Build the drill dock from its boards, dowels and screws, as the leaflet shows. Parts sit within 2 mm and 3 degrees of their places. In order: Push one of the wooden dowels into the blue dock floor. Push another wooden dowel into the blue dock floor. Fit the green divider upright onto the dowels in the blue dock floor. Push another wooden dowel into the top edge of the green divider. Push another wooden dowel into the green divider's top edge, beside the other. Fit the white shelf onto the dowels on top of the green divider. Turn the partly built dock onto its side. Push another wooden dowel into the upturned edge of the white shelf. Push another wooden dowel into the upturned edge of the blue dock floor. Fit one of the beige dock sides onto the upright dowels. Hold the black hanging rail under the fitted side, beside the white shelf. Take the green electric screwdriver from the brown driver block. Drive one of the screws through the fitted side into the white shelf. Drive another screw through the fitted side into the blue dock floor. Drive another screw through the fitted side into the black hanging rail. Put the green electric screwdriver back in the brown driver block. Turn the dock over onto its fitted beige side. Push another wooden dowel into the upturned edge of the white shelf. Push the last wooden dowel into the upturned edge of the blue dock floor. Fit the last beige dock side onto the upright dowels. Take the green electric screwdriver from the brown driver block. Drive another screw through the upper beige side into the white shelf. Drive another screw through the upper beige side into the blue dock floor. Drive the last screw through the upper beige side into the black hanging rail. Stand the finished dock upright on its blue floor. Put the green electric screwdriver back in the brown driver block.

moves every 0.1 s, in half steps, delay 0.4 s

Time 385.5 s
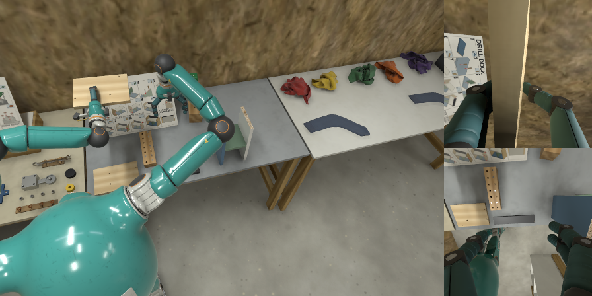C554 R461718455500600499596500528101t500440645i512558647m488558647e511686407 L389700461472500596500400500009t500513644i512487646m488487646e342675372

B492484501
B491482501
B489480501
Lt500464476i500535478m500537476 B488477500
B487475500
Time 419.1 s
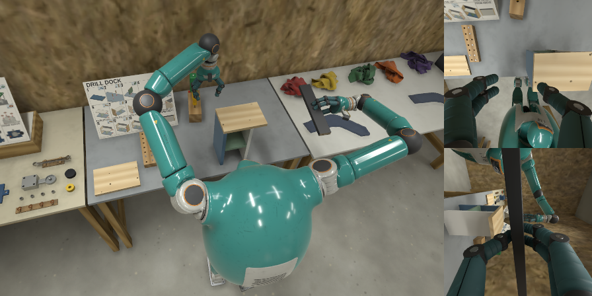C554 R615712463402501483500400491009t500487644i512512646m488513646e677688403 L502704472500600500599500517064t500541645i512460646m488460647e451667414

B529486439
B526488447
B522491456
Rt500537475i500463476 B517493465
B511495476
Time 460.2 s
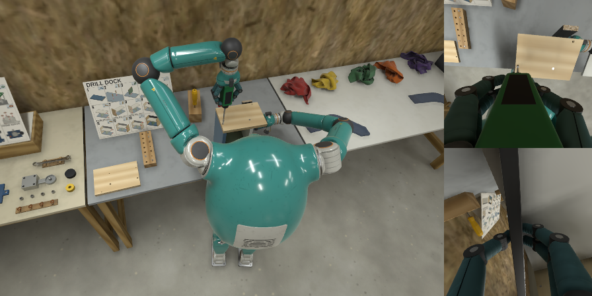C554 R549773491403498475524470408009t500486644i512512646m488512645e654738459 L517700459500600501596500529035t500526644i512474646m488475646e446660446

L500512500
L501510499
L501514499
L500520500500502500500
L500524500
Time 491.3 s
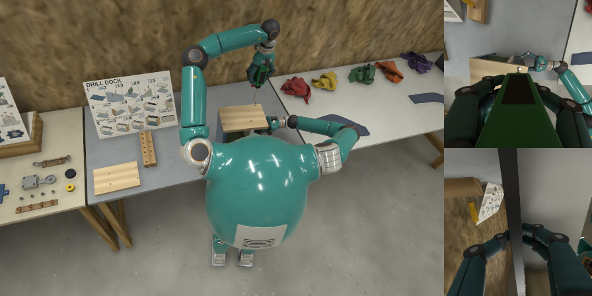C554 R554773488402497482519498402009t500486645i512511645m488512645e660742452 L553700491500600500596500528035t500526644i512474646m488475646e486656460

R504498501 Li500535485m500536483
hold
hold
hold
hold
hold
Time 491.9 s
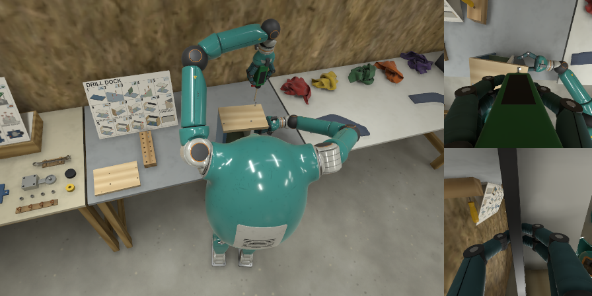C554 R555773488402497482519498402009t500486645i512511645m488512645e661741452 L553700491500600500596500528035t500526644i512474646m488475646e486656460

hold
hold
L504498498
L507498498
L510496495500498500500
L511496494
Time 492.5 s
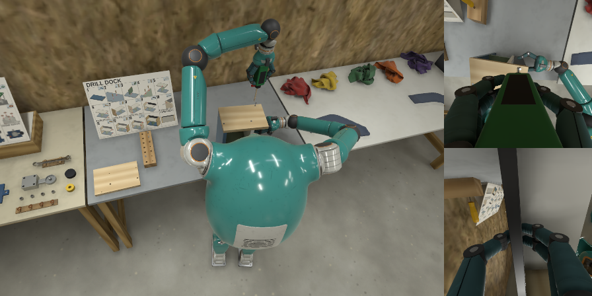C554 R555773488402497482519498402009t500486645i512511645m488512645e661741452 L553700491500600501596500528035t500526644i512474646m488475646e486656460

L510498495
L505500497
hold
hold
hold
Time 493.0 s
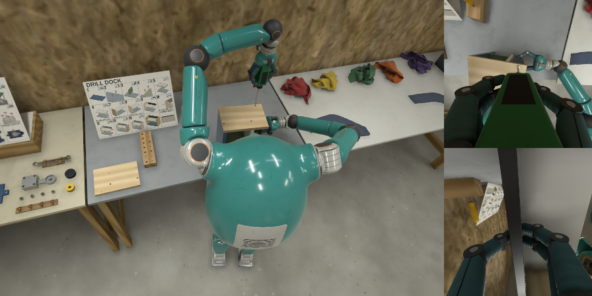C554 R555773488402497482518498402009t500486645i512511645m488512645e661741452 L555700490500600500596500529035t500526644i512474646m488475646e488656460

hold
L500500500
hold
L500502500
L500502500501502501500
L500504500
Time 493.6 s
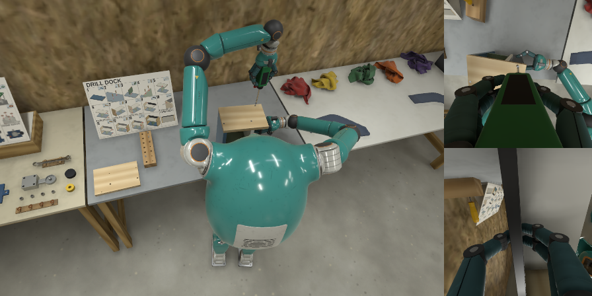C554 R555773488402497482518498402009t500486645i512511645m488512645e661741452 L556700489500600500596500529035t500526644i512474646m488475646e488656460

L500502500500500500500
L500502500
L500502500
L499502499
L497500500
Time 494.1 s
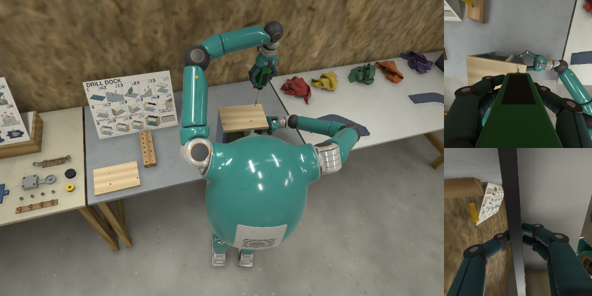C554 R555773488402497482518498402009t500486645i512511645m488512645e661741452 L556701489500600501596500528035t500526644i512474646m488475646e488656460

L497500500
hold
L499498499
hold
hold
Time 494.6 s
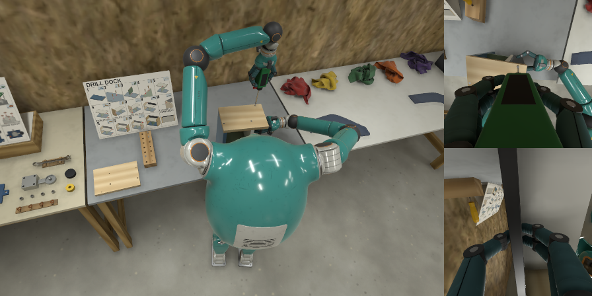C554 R555773488402497482518498402009t500486645i512511645m488512645e661741452 L555702489500600501596500528035t500526644i512474646m488475646e488656460

hold
L500502500
L500508500
L500512500
L500518500
L500524500
L500528500
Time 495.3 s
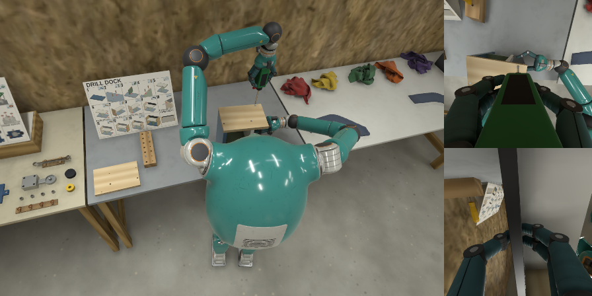C554 R555773488402497482518498402009t500486645i512511645m488512645e661741452 L555702489500600501596500528035t500526644i512474646m488475646e487656460

L500532503
L500534503
hold
hold
hold
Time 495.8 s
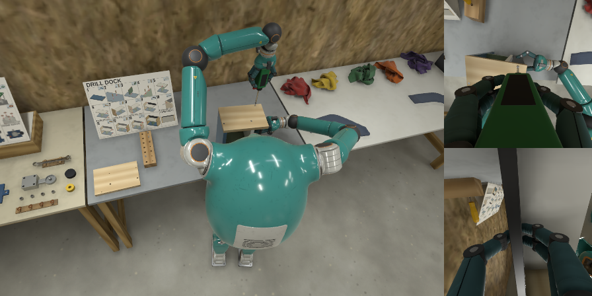C554 R555773488402497482518498402009t500486645i512511645m488512645e661741452 L555702489501600502596499529035t500526644i512474646m488475646e487656460

hold
hold
L499532501
R501498501501496501500
R501498501500490500500
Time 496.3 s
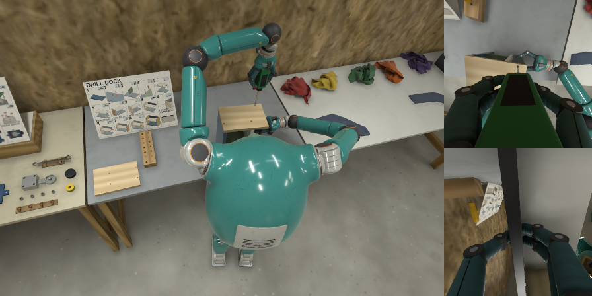C554 R555773488402497482518498402009t500486645i512511645m488512645e661741452 L555702489501600501596499529035t500526644i512474646m488475646e487657461

R500498503500484500500
R500498503500482500500 L500532503
R500498503500486500500 L500532503
L499532501
L499534501
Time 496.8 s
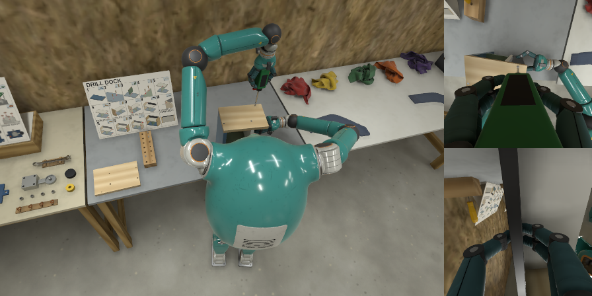C554 R555773488402496479521498402009t500486645i512511645m488512645e660741453 L555703489501600502596499529035t500526644i512474646m488475646e486657461

hold
hold
L500534503
R501498501500496500500
R501498501500492500500
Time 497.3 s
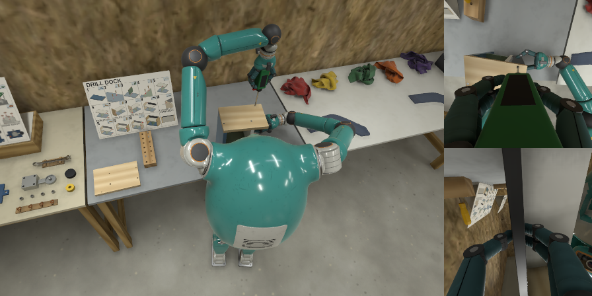C554 R555773489404497471530498404009t500486644i512512646m488512646e656741457 L555703489501600502596499529035t500526644i512474646m488475646e486657461

R500498503499490501500 L499534501
R500498503499488501500 L499534501
R500498500500488500500 L500534503
R500498500t500537476i500462473m500467479 L500534503
L500536503
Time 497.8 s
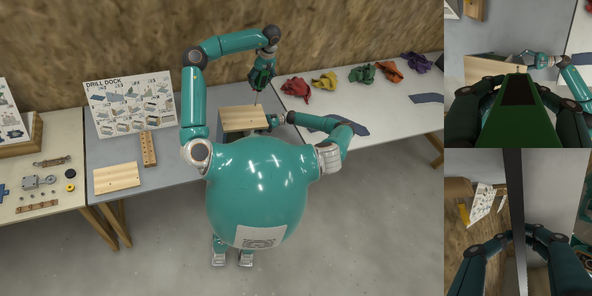C554 R555773489405497469531498405009t500486644i512512646m488512646e655741457 L555704489501600502596499529035t500526644i512474646m488475646e486657461

hold
hold
hold
Rt500536477 L499534501
L499536501
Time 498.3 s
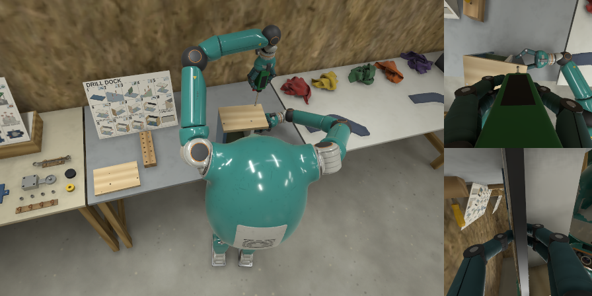C554 R555773489407497463537498407009t500487644i512512646m488513646e652741459 L555704489501600502596499529035t500526644i512474646m488475646e486657461

hold
hold
hold
hold
hold
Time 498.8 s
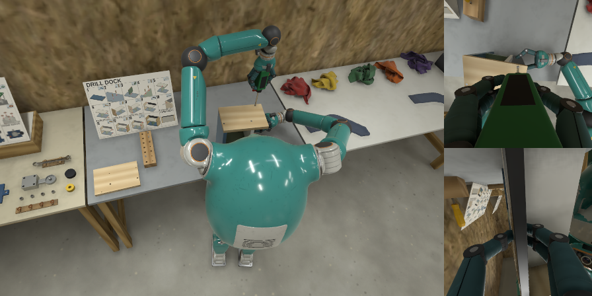C554 R555773489407497463537498407009t500487644i512512646m488513646e652741459 L555705489501600502596499529035t500526644i512474646m488475646e486657461

hold
L500534503
L500534503
L500536503
hold
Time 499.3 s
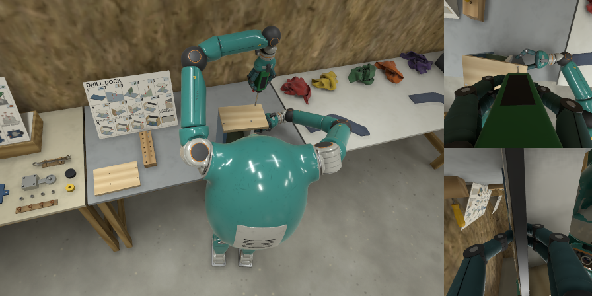C554 R555773489407497463537498407009t500487644i512512646m488513646e653741459 L555705489501600502595499530035t500526644i512474646m488475646e486658461

hold
hold
Rt500535478i500461472 L499534501
L499536501
hold
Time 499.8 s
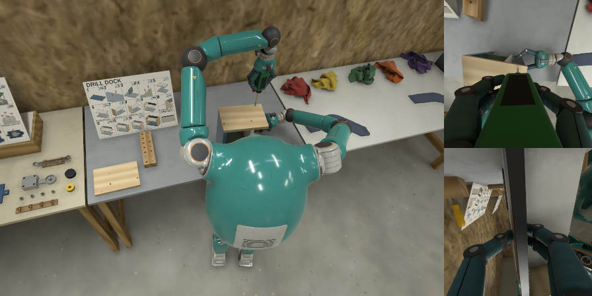C554 R555773489407497463537498407009t500487644i512512646m488513646e653741459 L555706489501600502595499530035t500526644i512474646m488475646e486658461

hold
hold
L499536504
hold
hold
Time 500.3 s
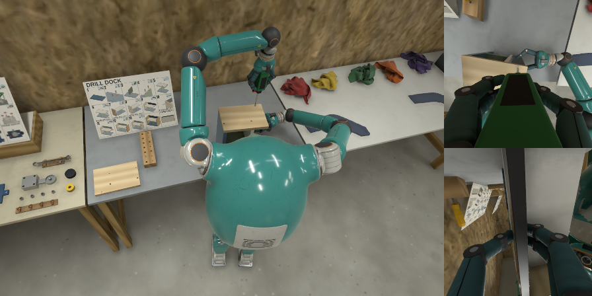C554 R555773489407497463537498407009t500487644i512512646m488513646e653741459 L555706489501600502595498530035t500526644i512474646m488475646e486658461

hold
R501498499499504501500t500526487i500470482m500475486 L499528501
R501498499500510500500t500508497i500490496m500492497 L499518501
R501498499500516500500t500499500i500501500m500501500 L500508503
R500500497501518501500t500498500i500502500m500502500 L500500500
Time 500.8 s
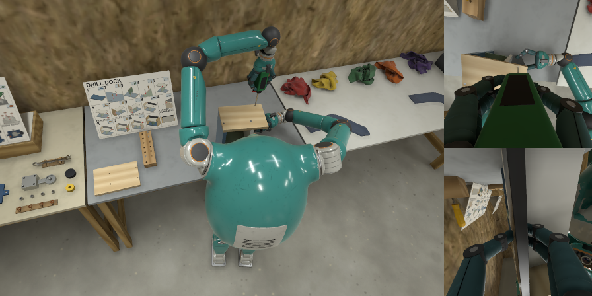C554 R555773489407497464537498407009t500487644i512512646m488513646e653741459 L555706489501600501595498531035t500526644i512473646m488475646e486658461

R500500497501518501500t500497500i500503500m500503500 L500494500
R501500499500516500500t500496500i500504500m500505500 L499492501
Rt500486501i500514500m500513500 L499492501
R501506499t500489501i500512500m500511500
Rt500492501
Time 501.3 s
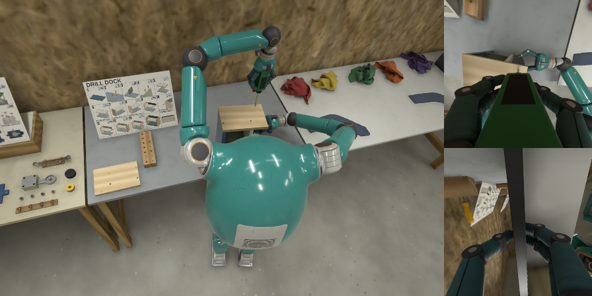C554 R555773488403496476524499403014t500484644i512515647m488516647e658741455 L555706489500600501596500529035t500527644i512474646m488475646e486658462

hold
hold
Rt500499500
R499504499 L500504503
R499506499
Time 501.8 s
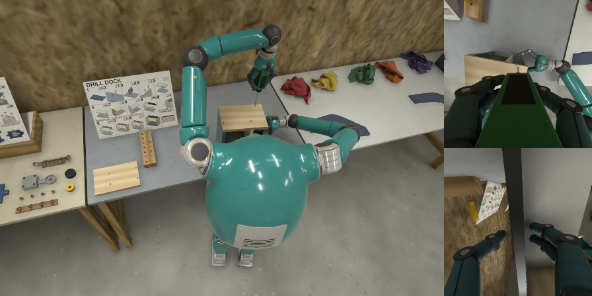C554 R555773489402496481519499402039t500472645i512528647m488528647e661742452 L555704489500600501596500528035t500526644i512474646m488475646e487657461

L499504501
hold
L500500500
hold
R514502502 L499490501
R541504508e517486493 L496472504
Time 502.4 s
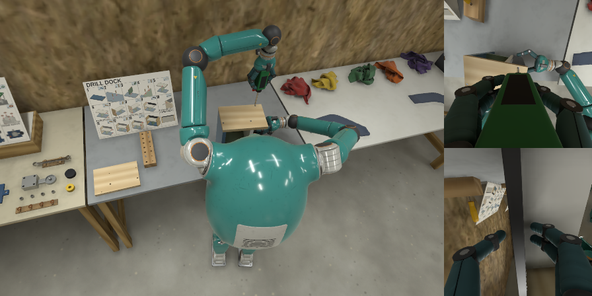C554 R555773488402496481519499402040t500471645i512528647m488528647e661742452 L555705489500600501596500528035t500526644i512474646m488475646e487658461

R570502512504496496500 L487466512
R588496512512490489500 L473478524
R586490509520482483500 L451498534
R567486506527476479500 L424520540
R551482503533474476500 L409536536
R545478497534472474500 L402546525
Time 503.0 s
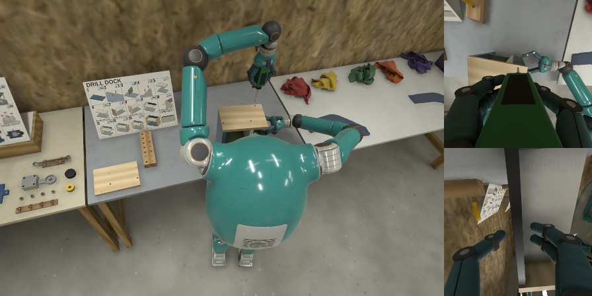C554 R563774490402498480520500402040t500471645i512528647m488528647e664739451 L554700491500600501596500528035t500526644i512474646m488475646e486657461

R545476495532472473500 L404552514e417522488
R545472495531472474500 L407556505499500501500
R544470496531472474500 L408558501
R541468496532474473500 L406560500
R539464495534474474500 L406558500
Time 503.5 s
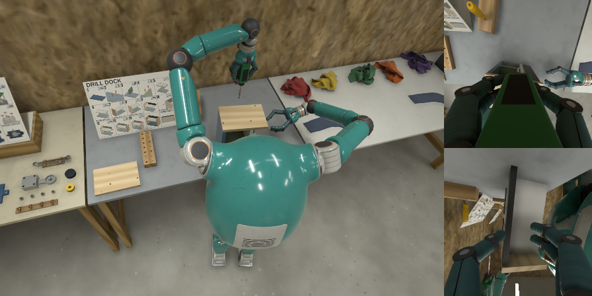C554 R582770491410525463541518411040t500471645i512528647m488528647e668724452 L533707500500600501596500528035t500526644i512474646m488475646e470662461

R539460492533472476500e505438491 L406556497
R538458491531472474500 L411548501
R536454492532474473500 L418536507
R536454492532474473500 L433524512
R535450491531472474500 L450510514499500501500
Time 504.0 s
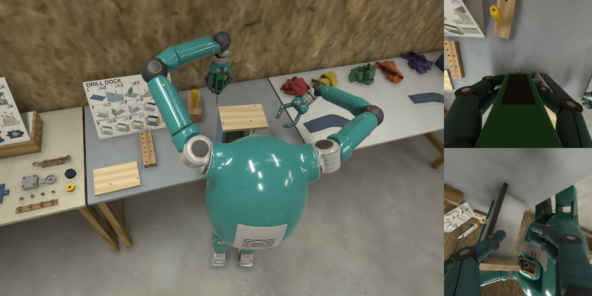C554 R594762489431558456568529432040t500471645i512528647m488528647e670708451 L508723501499600501596500528035t500526644i512474646m488475646e448670455

R534446492531472474500 L469502510
R535444494531474474500 L488500505
R535442494531474474500
R535442497531472474500
R534446501530474476500
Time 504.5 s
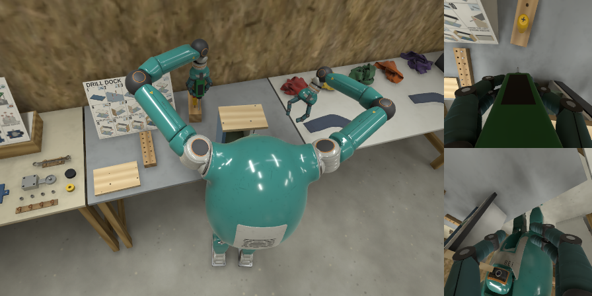C554 R605750487460585465589526461040t500471645i512528647m488528647e672693447 L487732503499600500596501528035t500526644i512474646m488475646e436676448

R534454504527478479500
R529464507522482482500
R523476507515486486500
R515486508509492492500
hold
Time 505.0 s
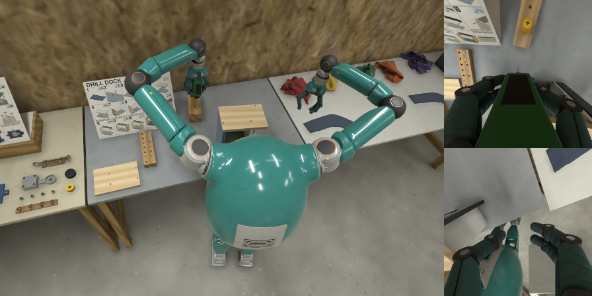C554 R616735487489598487599510491040t500471645i512528647m488528647e674684440 L486732503499600500596501528035t500526644i512474646m488475646e436677448

R501500501501500499500
hold
hold
hold
hold
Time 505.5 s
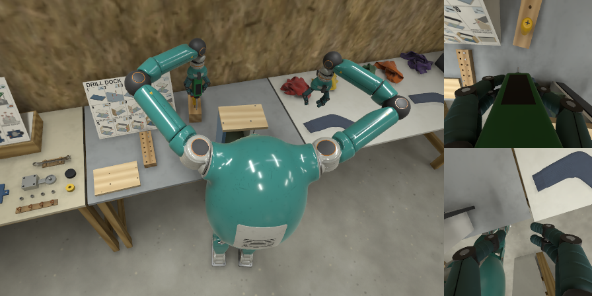C554 R621729489500600499600500502040t500471645i512528647m488528647e675681437 L486732503499600500596501528035t500526644i512474646m488475646e436677448

R500498500 L500496500
hold
L501496499
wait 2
B500500499
B499497490
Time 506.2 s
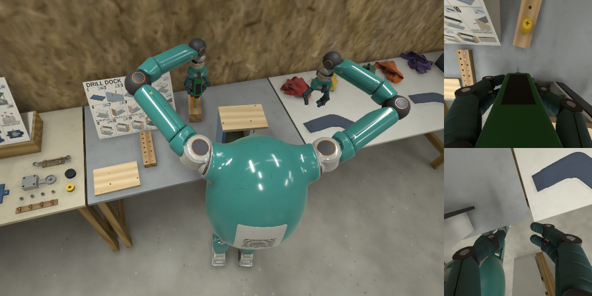C554 R621729489500600499600500502040t500471645i512528647m488528647e675681437 L486732503499600500596501528035t500526644i512474646m488475646e436676448

B498492473
B497487456
B497484444
B496482440
B496484444
B497487456
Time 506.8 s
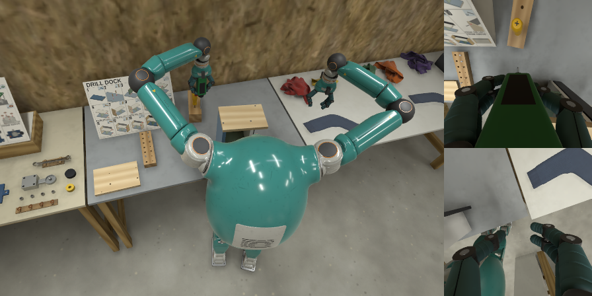C554 R628729484501600499600499497040t500471645i512528647m488528647e678681433 L493732506499600500597501523035t500526644i512474646m488475646e440676452

B499492472
hold
hold
hold
hold
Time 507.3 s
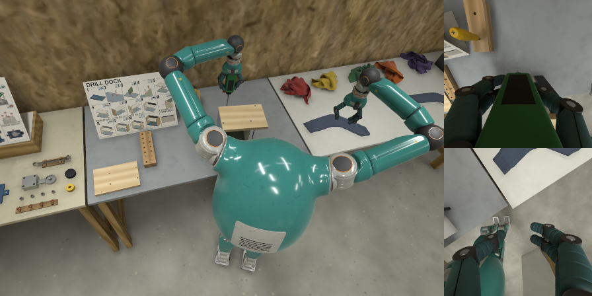C554 R654729465500600500597500477040t500471645i512528647m488528647e692681403 L526732512498600500600501504035t500526644i512474646m488475646e463676471

hold
hold
hold
hold
hold
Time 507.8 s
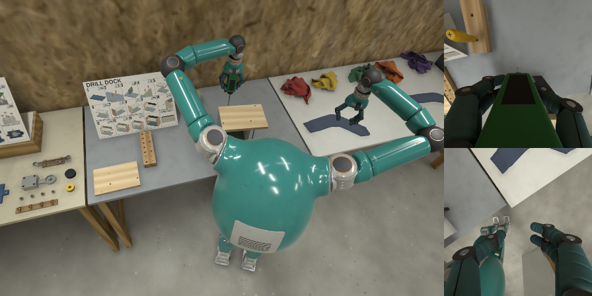C554 R654729464500600499597500477040t500471645i512528647m488528647e693681401 L526732513499600500600501503035t500526644i512474646m488475646e465676472

hold
L480498517
L455502538
L430506558
L415508568
L409512574500498500500
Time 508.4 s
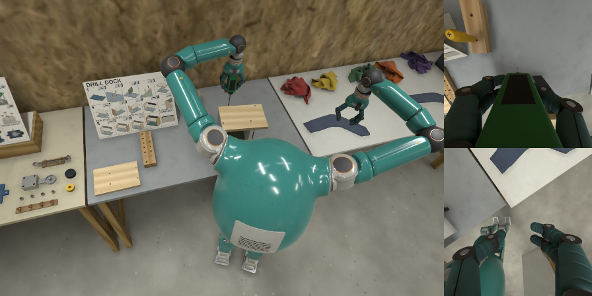C554 R654729464500600499597500477040t500471645i512528647m488528647e693681401 L527732513499600500600501503035t500526644i512474646m488475646e465676472

L411516576501498499500
L412520574
L412524571e509518514
L415534571501498501500e520522520
L422538567503498500500e525530526
